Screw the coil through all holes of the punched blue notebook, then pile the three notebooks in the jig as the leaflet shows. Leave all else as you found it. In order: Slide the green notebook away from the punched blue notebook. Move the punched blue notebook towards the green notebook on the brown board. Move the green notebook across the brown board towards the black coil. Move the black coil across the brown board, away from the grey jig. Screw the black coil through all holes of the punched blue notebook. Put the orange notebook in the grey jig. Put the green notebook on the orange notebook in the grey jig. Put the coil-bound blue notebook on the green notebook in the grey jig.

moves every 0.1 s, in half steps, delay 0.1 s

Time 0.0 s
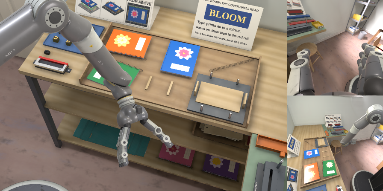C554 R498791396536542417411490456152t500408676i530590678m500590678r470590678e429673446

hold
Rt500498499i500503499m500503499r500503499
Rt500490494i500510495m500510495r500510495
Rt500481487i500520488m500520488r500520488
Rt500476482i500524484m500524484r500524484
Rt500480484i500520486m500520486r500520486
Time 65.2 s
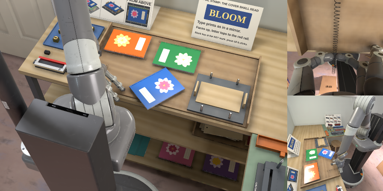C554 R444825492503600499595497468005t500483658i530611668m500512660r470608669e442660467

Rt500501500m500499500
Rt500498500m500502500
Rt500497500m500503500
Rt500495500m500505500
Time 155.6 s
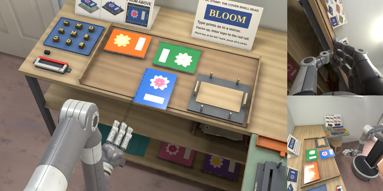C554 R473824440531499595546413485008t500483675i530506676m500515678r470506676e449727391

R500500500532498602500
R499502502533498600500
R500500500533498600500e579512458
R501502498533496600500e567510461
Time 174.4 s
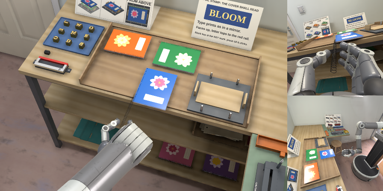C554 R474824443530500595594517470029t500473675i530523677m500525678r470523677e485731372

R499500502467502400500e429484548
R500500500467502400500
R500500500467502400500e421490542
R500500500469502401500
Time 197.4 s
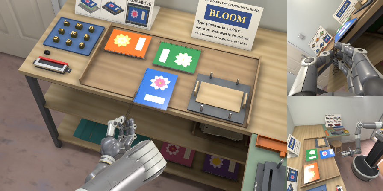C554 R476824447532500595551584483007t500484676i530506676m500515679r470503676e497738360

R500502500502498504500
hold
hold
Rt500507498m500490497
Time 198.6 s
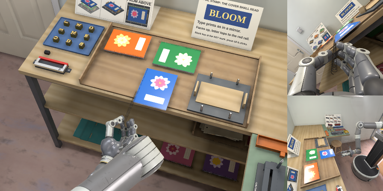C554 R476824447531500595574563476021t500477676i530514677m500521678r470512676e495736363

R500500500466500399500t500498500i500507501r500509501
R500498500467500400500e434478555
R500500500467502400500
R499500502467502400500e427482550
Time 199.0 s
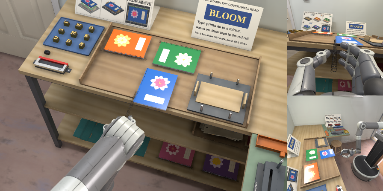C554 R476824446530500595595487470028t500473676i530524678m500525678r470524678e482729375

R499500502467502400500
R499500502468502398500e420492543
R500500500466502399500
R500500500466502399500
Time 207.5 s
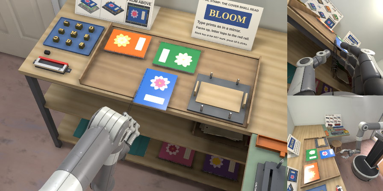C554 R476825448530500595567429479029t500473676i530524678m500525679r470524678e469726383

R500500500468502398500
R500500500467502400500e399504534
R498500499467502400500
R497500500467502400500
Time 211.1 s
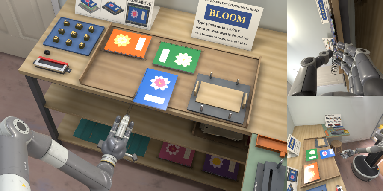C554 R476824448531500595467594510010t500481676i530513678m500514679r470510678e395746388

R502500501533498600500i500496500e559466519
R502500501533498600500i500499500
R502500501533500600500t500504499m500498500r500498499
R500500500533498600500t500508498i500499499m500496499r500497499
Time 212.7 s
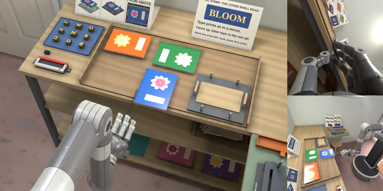C554 R476824449531500595543411486008t500484675i530506676m500515678r470501676e462726386

R500502500532498602500e572512460
R500504500533498600500
R500502500534498601500e569520452
R500502500533498603500
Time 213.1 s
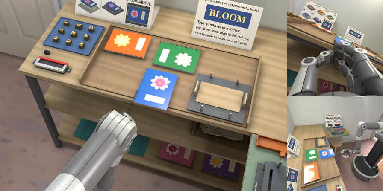C554 R476824449531500595591473470008t500484675i530506676m500515678r470501676e478728377

R498502499533498600500e558526449
R501502498533498600500
R500502500533498600500e552530444
R500500500533498597500
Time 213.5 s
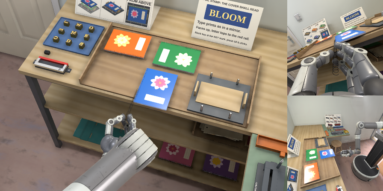C554 R477824449532500595581552473008t500484675i530506676m500515678r470501676e492735365

R498500499522496566500i500499500m500491497
hold
R498502499500498503500
hold
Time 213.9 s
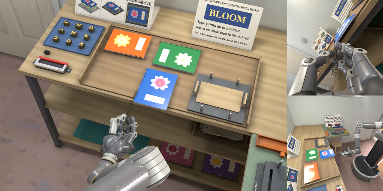C554 R477824449531500595546587485008t500484675i530505676m500515678r470501676e499739357

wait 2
Rt500504499m500495498
R500500500500500497500t500501500m500499500
R500500500498500496500t500499500i500501500m500501500r500501500
R500500500498500493500t500497500i500503500m500503500r500503500
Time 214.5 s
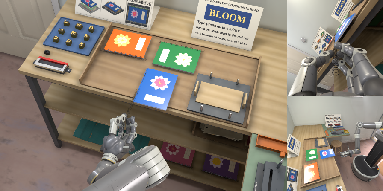C554 R477824449530500595547587485008t500483675i530505676m500515678r470501676e499739357

R500500500496500486500t500496500i500505500m500504500r500505500e488494516
R500500500491500473500t500493500i500510501m500506500r500510501
R499500502482500442500t500490500i500516501m500507499r500519501
R500500500472500414500i500514501r500518501e459472549
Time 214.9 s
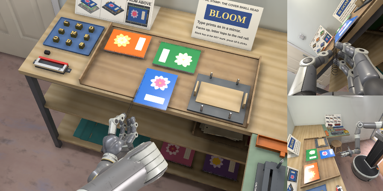C554 R477824449530500595557580482016t500480675i530509676m500519679r470506676e497737360

R497500500469500401500t500496500i500510501m500503500r500513501
R499498502468502398500i500505501e438472558
R500498500467502397500r500503501
R499500502466502399500
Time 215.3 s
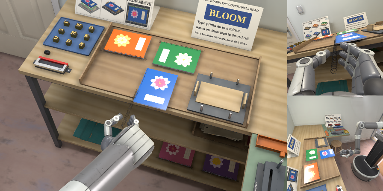C554 R477824449530500595594517471029t500472676i530523677m500525678r470523677e486731371

R499502502467502400500e430482549
R500500500467502400500
R497500500467502400500e422488543
R500500500467502400500
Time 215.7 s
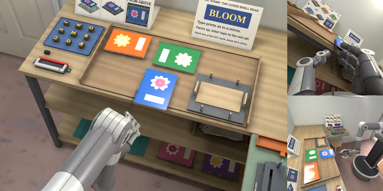C554 R477824449530500595576439476029t500472676i530524678m500525678r470524678e471727382

R500502500467502400500e416502535
R500502500467502400500
R497498500467502400500
R500498500467502400500e407510523
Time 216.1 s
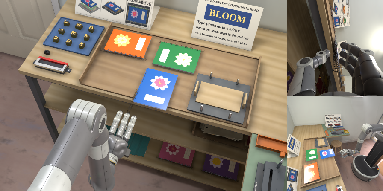C554 R477825450530500595510401497028t500472676i530524678m500525678r470524678e453726390

R500502500467502400500
R498502499468502398500
R498502499467502400500
R500502500467502400500
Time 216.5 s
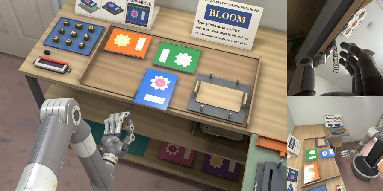C554 R477824450530500595437425520028t500472676i530524678m500525678r470524678e433729393

R500500500467502400500
R500500500467502400500
R500502497467502400500
R500502497467502400500
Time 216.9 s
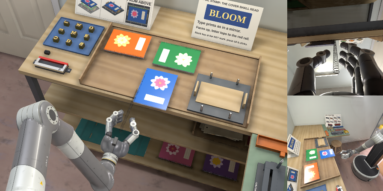C554 R477824450530500595405497530028t500473676i530524678m500525678r470524678e415735393

R500502500467502400500
R500502500467502400500e444532484
R500502497467502400500
R501500498467500400500
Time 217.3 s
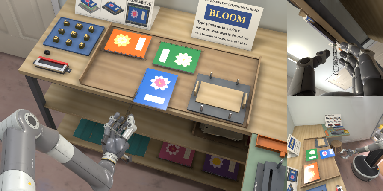C554 R477824450530501595433571521028t500473676i530524678m500525678r470524678e400742390

R498502499469500401500e456538478
R498502499469502404500
R500502500469502404500
R500500500469500407500e467534477
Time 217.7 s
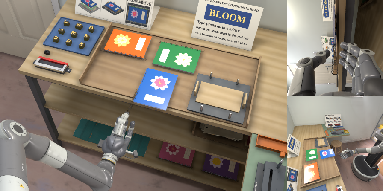C554 R477824450530500595502600499028t500473676i530524678m500525678r470524678e390750385

R500500500480500438500
R501500498493502477500
hold
hold
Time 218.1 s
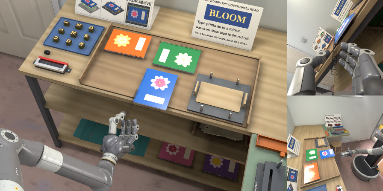C554 R477824450531500595547587485028t500473676i530524678m500525678r470524678e385755381

Rt500502500i500498500m500497500r500497500
R500500500500500503500t500504500i500496500m500494500r500495500
R500500500501500506500r500495500
R500500500502500507500t500504501i500496501m500494500r500495500
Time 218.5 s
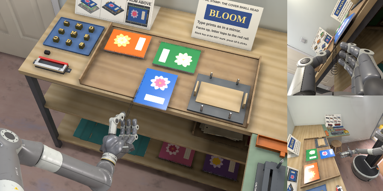C554 R477824450531500595545588485023t500475676i530522678m500521678r470521678e385755381

R500500500506500515500t500504501i500496501m500494500r500495500
R500500500509500527500t500504500i500495500m500494500r500495500
R500500500518500555500t500506500i500494500m500494500r500495500e523478516
R500500500527500582500t500506500i500494500m500494500r500495500
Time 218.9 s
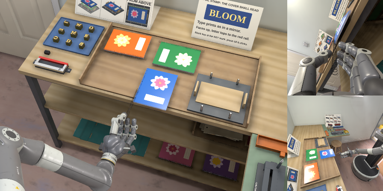C554 R477824450531500595529595490012t500479676i530517678m500515678r470516678e386754382

R502500501532500595500t500502500i500494500m500497500r500495500
R502500501534500596500t500500499i500494500m500499499r500495500e545470523
R502498501533498597500i500494500r500494500
R502498501531498599500t500506498i500499499m500495498r500499499
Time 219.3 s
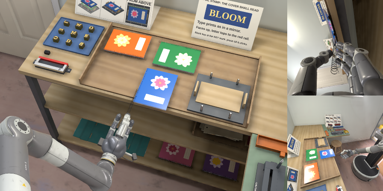C554 R477825450531500595459590514010t500480676i530510679m500514679r470510678e394747387

R500500500533500600500t500509497i500498498m500493498r500499498e558462520
R500500500533500600500t500512496i500498498m500492498r500498498
R502500501533498600500m500491497
R502500501534498601500
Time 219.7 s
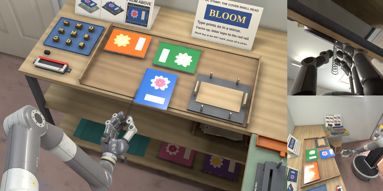C554 R477824450531500595410531530008t500483675i530507677m500514679r470508677e406739392

R502500501534500601500
R502500501533498600500m500490496
R500500500533498600500e580470502
R502500501533498600500
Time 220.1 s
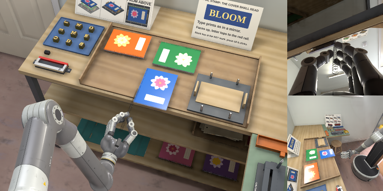C554 R477824450531500595417451527007t500483675i530507677m500514679r470506676e421732394

R502500501533498600500
R500500500533498600500
R500500500533498600500
R502502501533498603500
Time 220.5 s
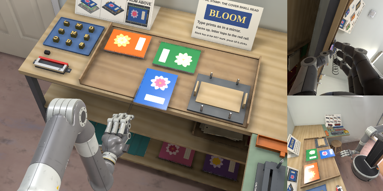C554 R477824451532500595477403507007t500483675i530507677m500514679r470506676e440727393

R502502501533498603500
R501500498533498600500
R501500498533498600500e580504467
R500502500533498600500
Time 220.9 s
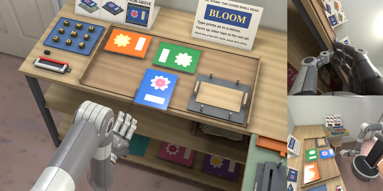C554 R477824451532500595552416482007t500483675i530507677m500515679r470506676e460726387

R500502500533498600500
R500500500533498600500
R500502500534498601500
R500502500534498601500e558520456
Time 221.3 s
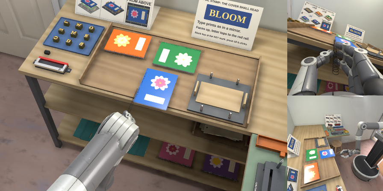C554 R477824451532500595593483468007t500484675i530507677m500515679r470506676e478728378

R500502497533496600500
R498502499533496600500e551530451
R501504498533498600500
R500502500533498597500e550532443
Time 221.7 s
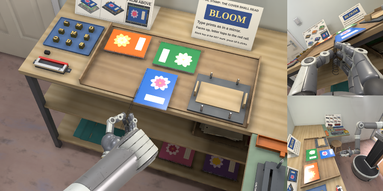C554 R477824451532500595576560475007t500484675i530507677m500515679r470506676e491734367

R500500500522498566500
R498500499509498525500
hold
Rt500508497m500489496
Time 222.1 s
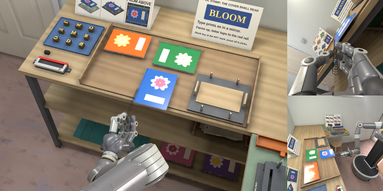C554 R477824451531500595546588485007t500484675i530507677m500515679r470506676e498739359

Rt500507498m500490497
Rt500503499m500496499
Rt500499500i500501500m500501500
R500500500498500496500t500498500i500502500m500502500r500502500
R500500500498500493500t500497500i500504500m500503500r500504500
R500500500496500486500t500496499i500505500m500504499r500505500
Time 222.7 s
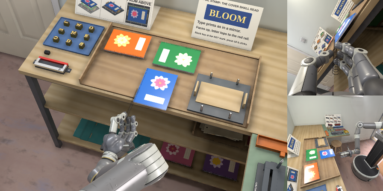C554 R477824451531500595547587484011t500482676i530507677m500516679r470506676e498739359

R500502500493500477500t500490500i500514501m500509499r500514501
R500502500484500449500t500493500i500514501r500514501e475478531
R500500500472500419500m500505499r500512501
R499500502467502403500i500506501r500506501e444468558
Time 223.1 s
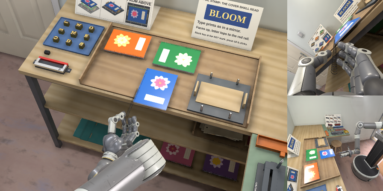C554 R477825451530500595566572479025t500475676i530518677m500523678r470518677e495737363

R500500500467502400500r500503501
R500498500467502400500e438472553
R500500500466502399500
R499500502467500397500e427480550
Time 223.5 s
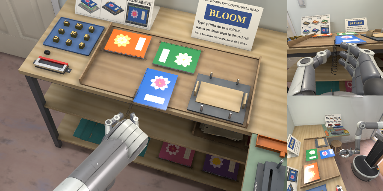C554 R477825451531500595595501469027t500474676i530524678m500525678r470524678e482730374

R500500500467500400500
R500500500467502400500e420490543
R500500500467502400500
R497500500467502400500
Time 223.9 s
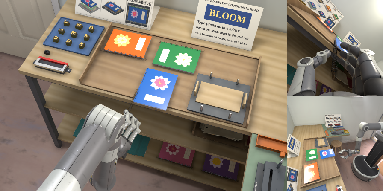C554 R477824451530500595566427480027t500474676i530524678m500525678r470524678e466726384

R500502500468502398500
R500500500468502398500e408510529
R500500500467502400500
R498500499467504400500
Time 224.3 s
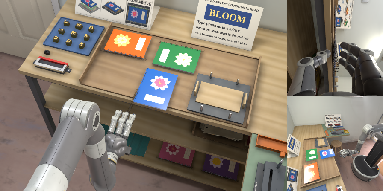C554 R477825451530500596494400501027t500474676i530524678m500525678r470524678e447727391

R501500498467504400500
R500500500467502400500
R498502499467502400500
R498502499467502400500
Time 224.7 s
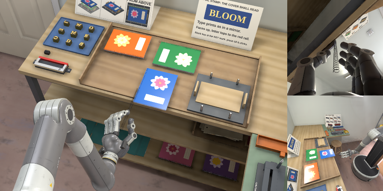C554 R477824451530500595426436523027t500474676i530524678m500525678r470524678e428730394

R498502499467502400500
R500500500467502400500
R501500498467502400500
R500500497467502400500
